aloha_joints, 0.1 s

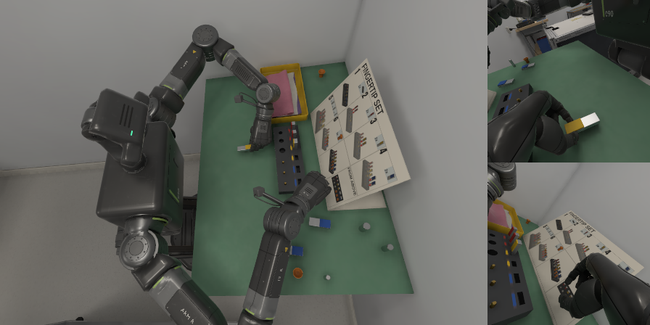R joints 91 51 -77 117 59 -42 35, 536 -69 131, 32 30 -90, 66 61 44, 9, tips 15 30 124, 15 64 125, 6 44 74, -10 40 66, -21 39 59. L joints 114 55 -116 110 138 -64 -50, 351 160 33, -35 2 -93, 7 100 0, 8, tips 15 -30 124, 16 -60 126, 7 -45 63, -10 -42 56, -22 -42 51. Torso joints 202. Base. Camera 394 -324 846, -9 46 -89, 99 -9 -14
[1.994, 0.955, -2.018, 1.925, 2.407, -1.111, -0.876, 0.08, 0.015, -0.030, 0.124, 0.016, -0.060, 0.126, 0.007, -0.045, 0.063, -0.010, -0.042, 0.056, -0.022, -0.042, 0.051, 1.590, 0.887, -1.339, 2.040, 1.025, -0.740, 0.606, 0.09, 0.015, 0.030, 0.124, 0.015, 0.064, 0.125, 0.006, 0.044, 0.074, -0.010, 0.040, 0.066, -0.021, 0.039, 0.059, 0.202, 0.000, 0.000, 0.000]

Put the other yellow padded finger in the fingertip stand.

[2.079, 0.965, -2.020, 1.956, 2.421, -1.112, -0.854, 0.00, 0.016, -0.044, 0.120, 0.018, -0.047, 0.121, 0.007, -0.045, 0.063, -0.011, -0.042, 0.056, -0.021, -0.041, 0.051, 1.591, 0.888, -1.338, 2.041, 1.025, -0.740, 0.607, 0.10, 0.016, 0.030, 0.124, 0.015, 0.064, 0.125, 0.006, 0.043, 0.074, -0.010, 0.040, 0.065, -0.021, 0.039, 0.060, 0.201, 0.000, 0.000, 0.000]
